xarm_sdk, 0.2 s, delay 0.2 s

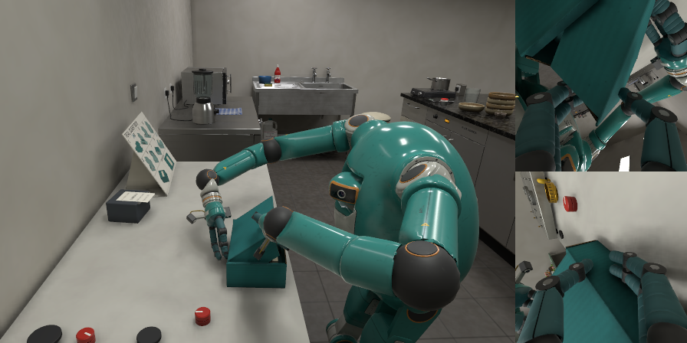R 484 69 56, -24 75 -62, 19 -59 -79, 23, tips 0 -21 146, 12 20 146, -12 20 147. L 350 99 140, 0 -83 -55, 79 -34 51, 46, tips 0 33 145, 12 -30 146, -12 -29 146. Base. Camera 426 954 636, -4 -93 -36, -100 3 2
right.set_servo_cartesian([483.9, 68.9, 55.8, -128.0, 0.2, 17.9])
right.set_gripper_position(156)
right.move_thumb(0.0, -20.6, 145.6)
right.move_index(11.5, 19.5, 146.3)
right.move_middle(-11.5, 19.8, 146.5)
left.set_servo_cartesian([350.2, 99.2, 140.1, 137.4, 41.7, 35.6])
left.set_gripper_position(310)
left.move_thumb(0.0, 33.4, 145.4)
left.move_index(11.5, -30.1, 146.5)
left.move_middle(-11.5, -29.3, 146.2)
base.move(0.0, 0.0, 0.0)

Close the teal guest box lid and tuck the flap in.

right.set_servo_cartesian([483.9, 69.0, 55.6, -128.0, 0.2, 17.9])
right.set_gripper_position(158)
right.move_thumb(0.0, -20.9, 145.6)
right.move_index(11.5, 20.2, 147.1)
right.move_middle(-11.5, 20.5, 147.2)
left.set_servo_cartesian([336.1, 104.7, 117.3, 135.5, 35.9, 29.7])
left.set_gripper_position(159)
left.move_thumb(0.0, 25.3, 144.1)
left.move_index(11.5, -22.3, 145.4)
left.move_middle(-11.5, -23.1, 145.2)
base.move(0.0, 0.1, 0.0)
